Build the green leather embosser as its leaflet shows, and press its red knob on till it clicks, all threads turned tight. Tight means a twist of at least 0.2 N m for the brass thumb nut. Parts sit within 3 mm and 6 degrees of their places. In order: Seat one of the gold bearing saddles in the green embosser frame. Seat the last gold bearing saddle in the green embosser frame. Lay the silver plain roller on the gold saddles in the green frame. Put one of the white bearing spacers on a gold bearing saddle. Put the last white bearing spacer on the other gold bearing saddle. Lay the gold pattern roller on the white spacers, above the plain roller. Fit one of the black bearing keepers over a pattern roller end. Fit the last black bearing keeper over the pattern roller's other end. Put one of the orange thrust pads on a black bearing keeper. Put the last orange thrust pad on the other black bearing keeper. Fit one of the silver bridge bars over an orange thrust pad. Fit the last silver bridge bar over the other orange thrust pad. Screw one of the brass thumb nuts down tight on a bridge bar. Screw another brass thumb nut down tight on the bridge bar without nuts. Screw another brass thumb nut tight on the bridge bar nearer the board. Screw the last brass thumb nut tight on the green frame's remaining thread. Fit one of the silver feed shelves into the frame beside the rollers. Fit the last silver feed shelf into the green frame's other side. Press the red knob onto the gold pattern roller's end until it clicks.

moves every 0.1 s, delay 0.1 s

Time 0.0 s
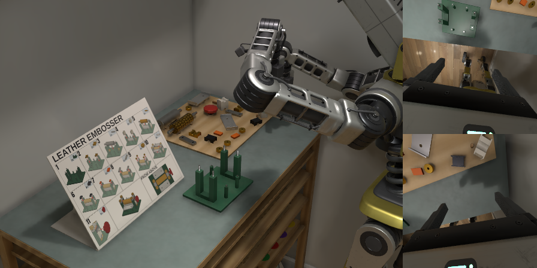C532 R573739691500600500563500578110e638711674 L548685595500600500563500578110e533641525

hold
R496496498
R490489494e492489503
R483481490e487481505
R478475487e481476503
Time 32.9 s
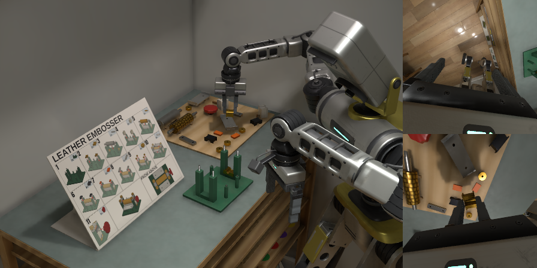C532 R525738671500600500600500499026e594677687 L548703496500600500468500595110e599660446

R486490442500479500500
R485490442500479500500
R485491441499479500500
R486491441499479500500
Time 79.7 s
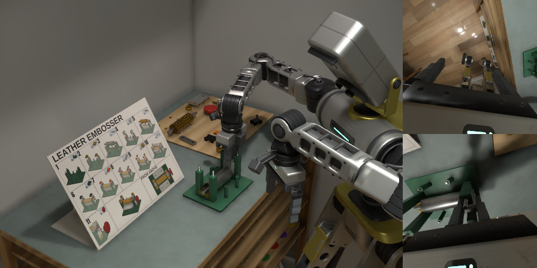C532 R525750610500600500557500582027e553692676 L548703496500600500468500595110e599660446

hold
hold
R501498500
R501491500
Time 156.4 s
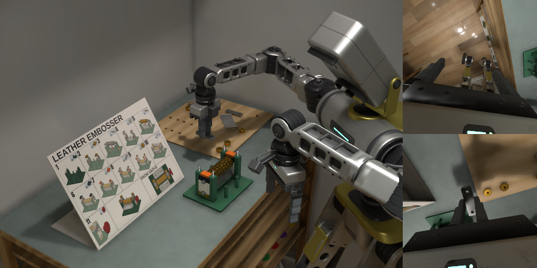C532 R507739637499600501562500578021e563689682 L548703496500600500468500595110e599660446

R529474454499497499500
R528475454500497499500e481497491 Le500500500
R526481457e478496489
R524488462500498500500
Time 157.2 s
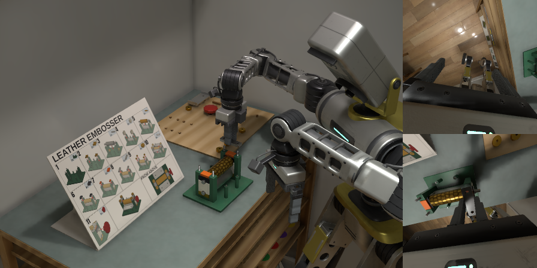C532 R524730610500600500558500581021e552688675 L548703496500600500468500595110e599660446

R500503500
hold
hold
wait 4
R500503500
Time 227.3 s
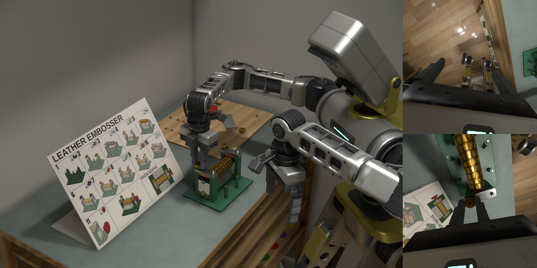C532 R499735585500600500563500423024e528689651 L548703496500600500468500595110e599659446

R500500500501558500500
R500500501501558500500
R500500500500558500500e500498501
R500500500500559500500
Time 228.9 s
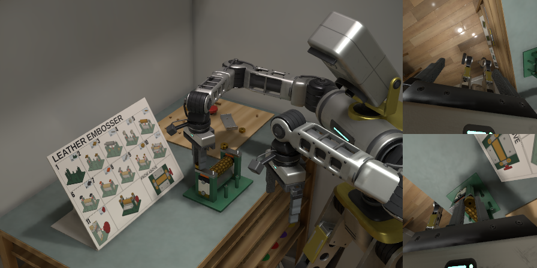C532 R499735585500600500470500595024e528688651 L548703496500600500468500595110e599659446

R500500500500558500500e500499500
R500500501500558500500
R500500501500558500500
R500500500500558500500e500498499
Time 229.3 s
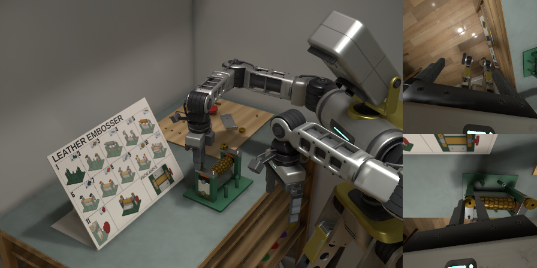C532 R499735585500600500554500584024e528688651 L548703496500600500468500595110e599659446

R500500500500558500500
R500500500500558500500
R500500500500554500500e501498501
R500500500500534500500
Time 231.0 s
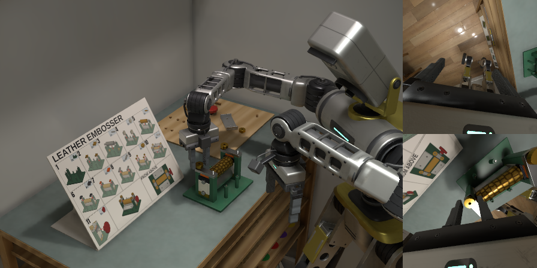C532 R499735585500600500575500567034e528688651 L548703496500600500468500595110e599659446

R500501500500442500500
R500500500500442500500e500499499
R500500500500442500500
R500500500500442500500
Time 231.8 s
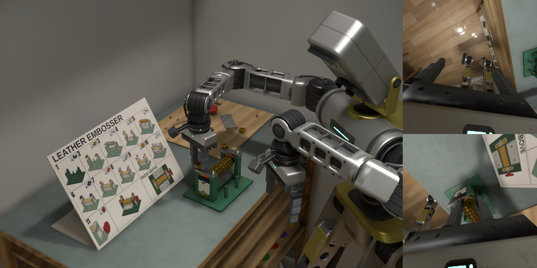C532 R499735585500600500421500561034e528688651 L548703496500600500468500595110e600659446

R500500500500442500500
R500501500500442500500e499500499
R500500500500442500500 Le498503500
R500500500500442500500
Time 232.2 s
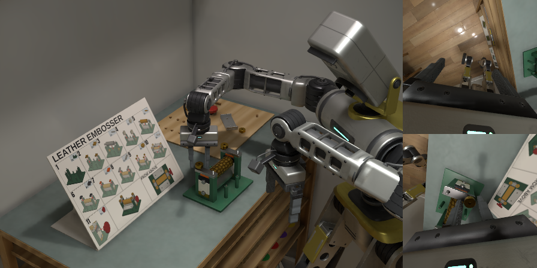C532 R499735585500600500403500477034e528689651 L548703496500600500468500595110e599659446

R500500500500442500500e499499500
R500499500500442500500
R500500500500442500500
R500501500500442500500
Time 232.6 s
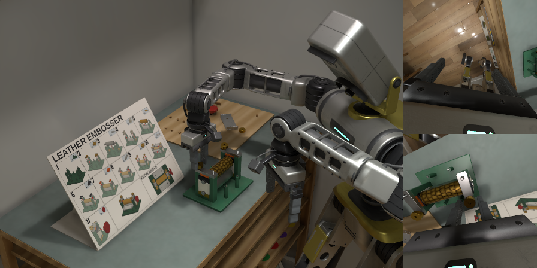C532 R499735585500600500455500410034e528689651 L548703496500600500468500595110e599659446

R499500500500442500500e500499501
R500500500500442500500
R500500500500442500500
R500500500500442500500
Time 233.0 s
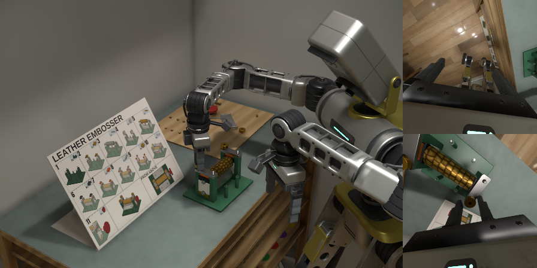C532 R499735585500600500541500409034e528689651 L548703496500600500468500595110e599659446

R500500500499455500500
R500500500499478500500e500498502
R500500500500495500466
hold
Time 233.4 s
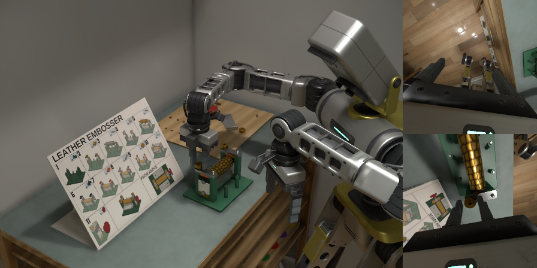C532 R499735585500600500581500441034e528689651 L548703496500600500468500595110e599660446

hold
hold
R499500500500513500500
R499500500500536500500
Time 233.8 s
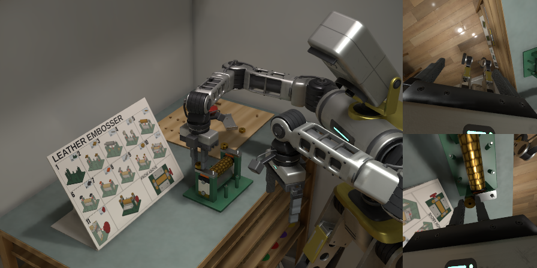C532 R499735585500600500579500439024e528689651 L548703496500600500468500595110e599660446

R499500500500553500500
R499500500500558500500e500498501
R499500500500559500500
R499500500500559500500
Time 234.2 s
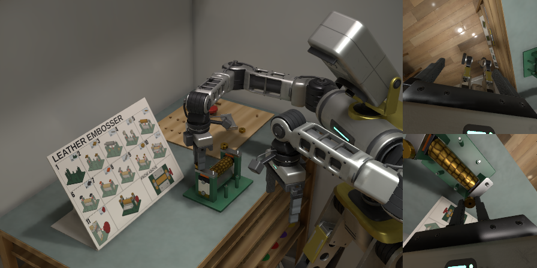C532 R499736585500600500514500401024e528689651 L548703496500600500468500595110e599659446

R499500501501558500500
R499500501501558500500e500498501
R499500501500559500500
R499500501501559500500
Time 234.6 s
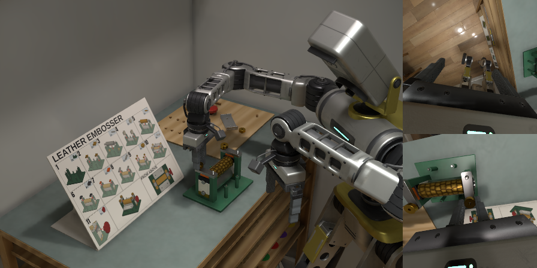C532 R499736585500600500433500426024e528689651 L548703496500600500468500595110e599659446

R499500501501559500500e500498500 Le500500501
R499500501501559500500
R500500501501558500500
R500500501501558500500
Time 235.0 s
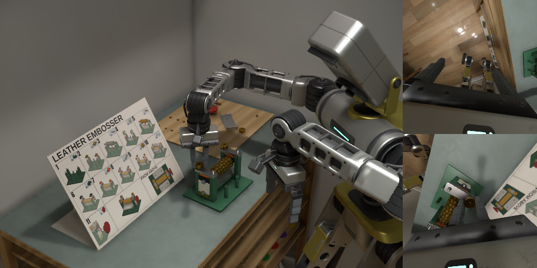C532 R499736585500600500400500505024e528689651 L548703496500600500468500595110e599659446

R500500501500559500500e500497500 Le500501500
R500500501500558500500
R500500501500558500500
R500500501500558500500
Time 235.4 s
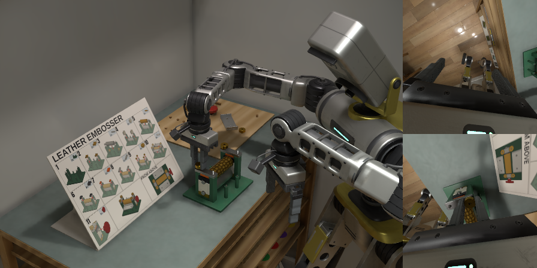C532 R499736585500600500440500580024e528689651 L548703496500600500468500595110e599660446

R500500501500558500500e500498499
R500500501500558500500
R500500500500558500500
R500500500500558500500
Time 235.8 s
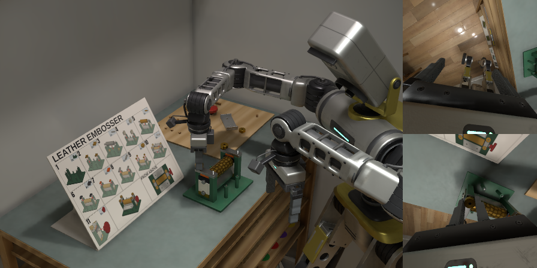C532 R499736585500600500523500597024e528688651 L548703496500600500468500595110e599660446

R500500500500558500500e500496499
R500500500500558500500
R500500500500559500500
R500500500500559500500
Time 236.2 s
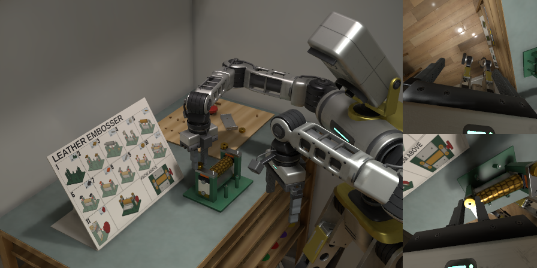C532 R499736585500600500590500544024e528688651 L548703496500600500468500595110e599660446

R500500500500545500500
R500500500500521500500
hold
hold
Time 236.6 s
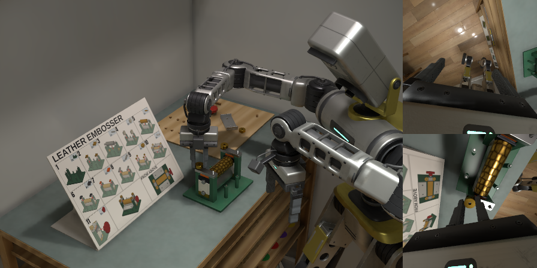C532 R499736585500600500600500493024e528688651 L548703496500600500468500595110e599660446

R500500500500500500510
hold
hold
hold
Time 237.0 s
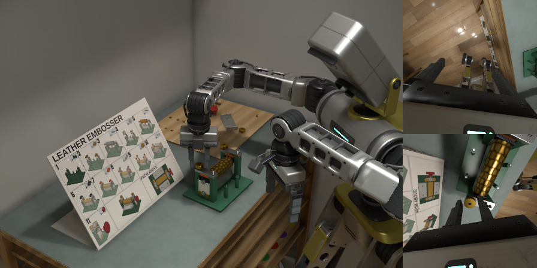C532 R499736585500600500600500493034e528688651 L548703496500600500468500595110e599660446

R500500500500496500500
R500500500500477500500
R500500500500457500500e500499500
R500500500500448500500
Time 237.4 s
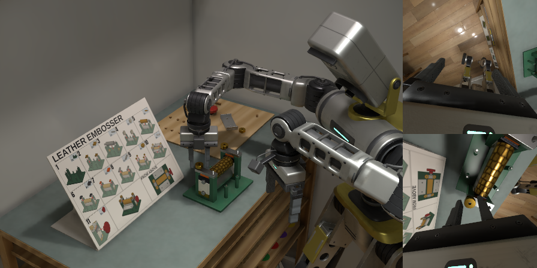C532 R499736585500600500599500517034e528688651 L548703496500600500468500595110e599659446

R500500500500447500500
R500500500500447500500e500499499
R500500500500446500500
R500500500500446500500
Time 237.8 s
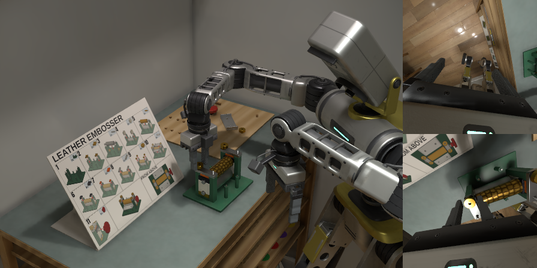C532 R499736585500600500556500583034e528688651 L548703496500600500468500595110e599660446

R500500500500446500500
R500500500500446500500e500498499
R500500500500446500500
R500499500500446500500
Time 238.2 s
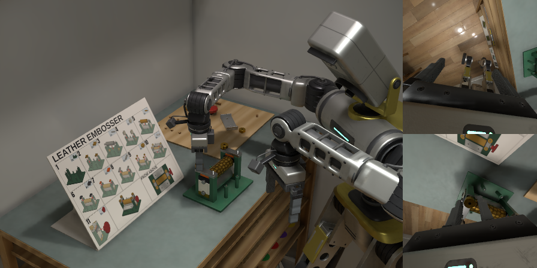C532 R499736585500600500477500597034e528688651 L548703496500600500468500595110e599660446

R500500500501447500500
R500500500500447500500
R500500500500446500500e500498499
R500500501500446500500
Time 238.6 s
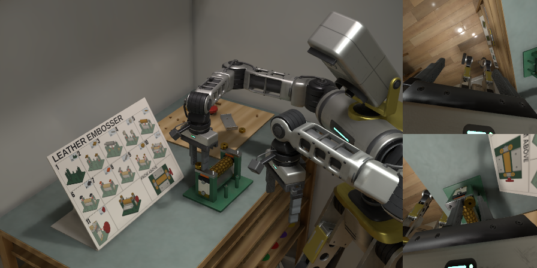C532 R499736585500600500414500551034e528689651 L548703496500600500468500595110e599659446

R500500500500446500500
R500500500500446500500
R500500500500446500500
R500500500500446500500e499499500
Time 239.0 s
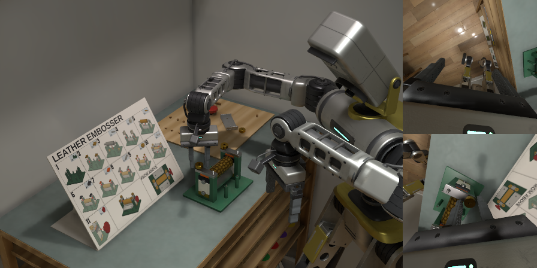C532 R499736585500600500404500471034e528689651 L548703496500600500468500595110e599659446

R500500500500450500500
R500500500500469500500
R500500500500489500466
hold
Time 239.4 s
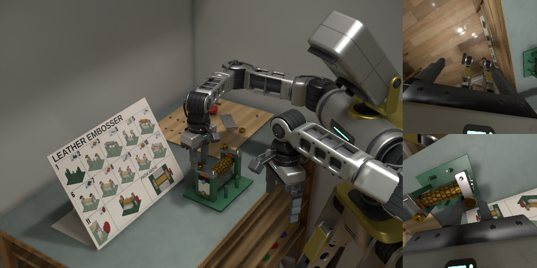C532 R499736585500600500436500423034e528689651 L548703496500600500468500595110e599659446

hold
hold
R500500500500504500500
R500500500500523500500
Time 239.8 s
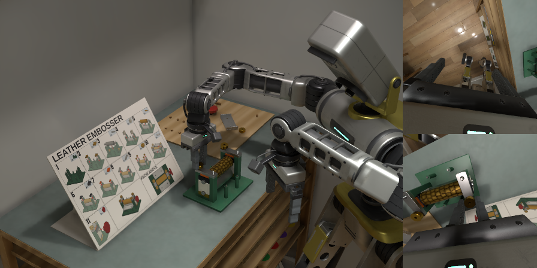C532 R499736585500600500435500424024e528689651 L548703496500600500468500595110e599659446

R500500500501543500500e500497500 Le500500501
R500500500501552500500
R500500500500554500500
R500500500500554500500
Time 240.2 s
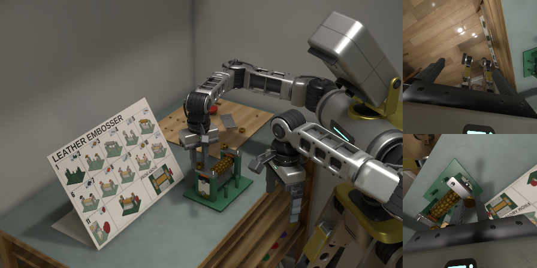C532 R499736585500600500403500477024e528689651 L548703496500600500468500595110e599659446

R500500500500554500500
R500500500500554500500e501498500
R500500500500554500500
R500500500500554500500
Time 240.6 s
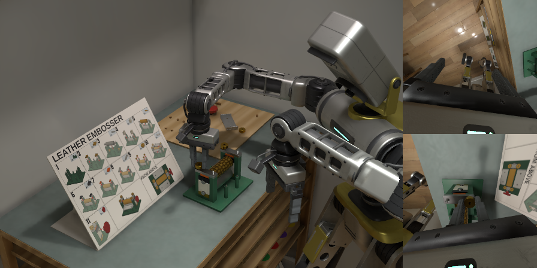C532 R499736585500600500417500555024e528689651 L548703496500600500468500595110e599659446

R500500500500554500500e500498500 Le500500501
R499500500500554500500
R499500500500554500500
R499500500500554500500
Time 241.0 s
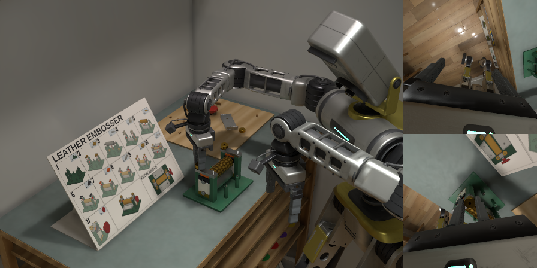C532 R499736585500600500483500599024e528688651 L548703496500600500468500595110e600659446

R500500500500554500500e501497500
R500500500500554500500
R500499500500555500500
R500499500500555500500
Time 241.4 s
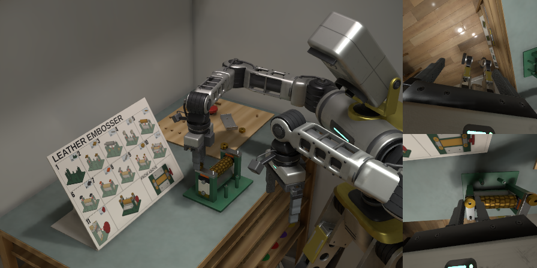C532 R499736585500600500559500581025e528688651 L548703496500600500468500595110e600659446

R500500500500555500500
R500500500500555500500e500498500
R500500500500551500500
R500500500500532500500
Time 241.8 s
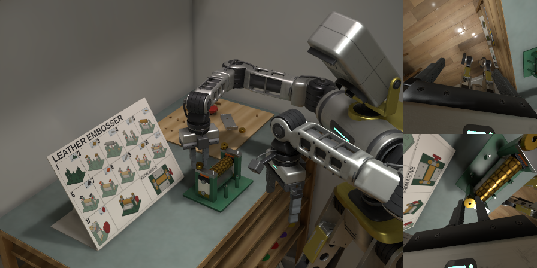C532 R499736585500600500599500512025e528688651 L548703496500600500468500595110e599659446

R500500500500512500500
hold
hold
R500500500500501500510
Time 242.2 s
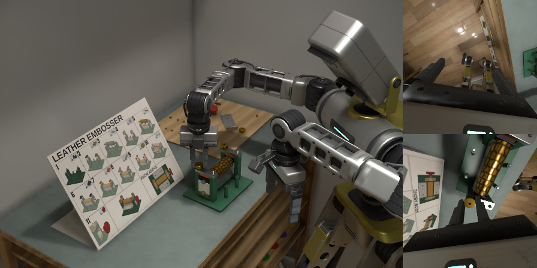C532 R499736585500600500600500494025e528688651 L548703496500600500468500595110e599659446

R500500500500501500509
hold
hold
R500500500500488500500
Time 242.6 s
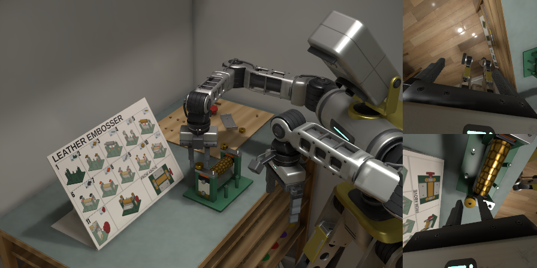C532 R499736585500600500600500493034e528688651 L548703496500600500468500595110e599659446

R500500500500466500500
R500500500500451500500
R500500500500447500500e500499499
R500501500500447500500 Le499504500
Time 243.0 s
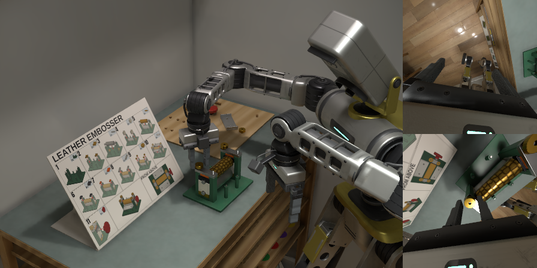C532 R499736585500600500584500554034e528688651 L548703496500600500468500595110e599659446

R500500500500447500500e500499500
R500500500500459500500
R500500500500480500500
R500501500500495500466
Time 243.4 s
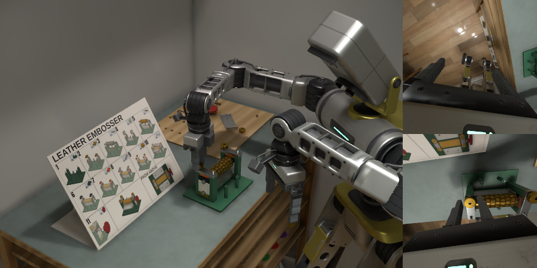C532 R499736585500600500542500591034e528688651 L548703496500600500468500595110e599659446

hold
hold
hold
R500500500500512500500
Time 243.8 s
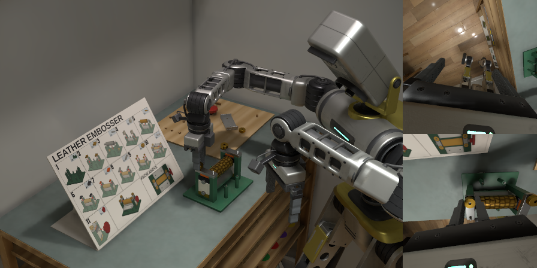C532 R499736585500600500541500591024e528688651 L548703496500600500468500595110e599659446

R500500500500534500500
R500500500500549500500
R500500500500554500500e501497500
R500500500500555500500
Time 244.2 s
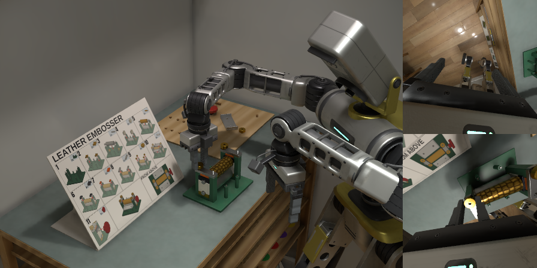C532 R499736585500600500587500549025e528688651 L548703496500600500468500595110e599659446

R500499500500555500500
R500499501500542500500
R500500500500521500500
R500500500
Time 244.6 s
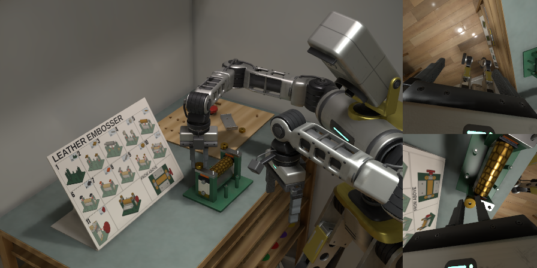C532 R499736585500600500600500493025e528688651 L548703496500600500468500595110e599660446

hold
hold
R500500500500500500510
hold
hold
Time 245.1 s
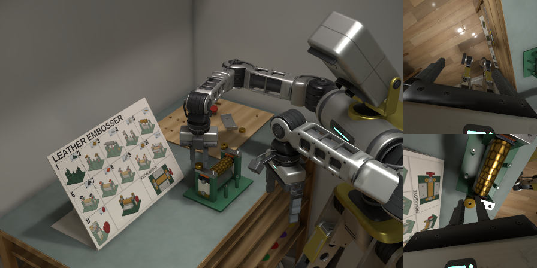C532 R499736585500600500600500493035e528688651 L548703496500600500468500595110e599660446

hold
R500495500
R500487500
R503481507500494500500
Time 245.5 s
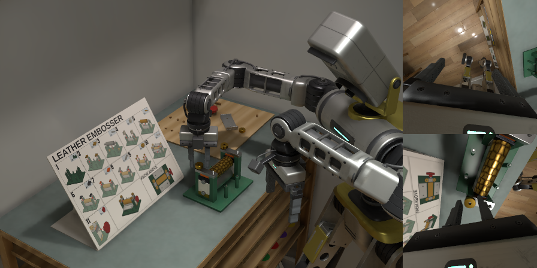C532 R499734585500600500600500493035e528687651 L548703496500600500468500595110e599660446

R508479519500485500500
R514485534500473500500
R519495547500462500500
R522503552500455499500
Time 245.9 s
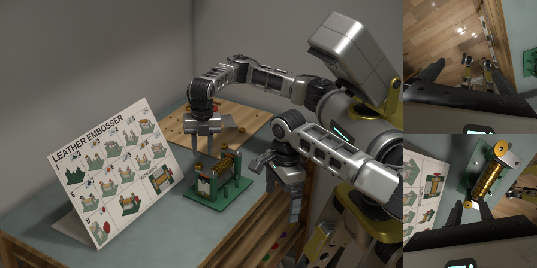C532 R503727596500600500597501523035e537686663 L548703496500600500468500595110e599660446

R522506550500452499500
R520508547500450500500
R519508545500450500500
R518507543501450500500
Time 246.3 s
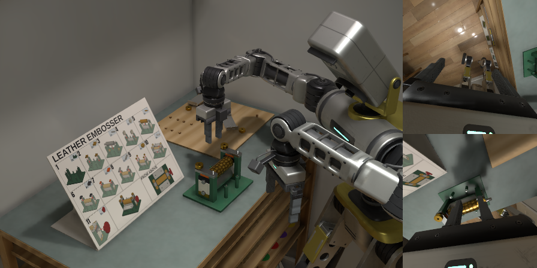C532 R512730618500600499557501582035e556688678 L548703496500600500468500595110e599660446

R518507541501450500500
R517507541501450500500
R517507541500450499500e543503513 Le500500500
R518507541500450499500e543505509
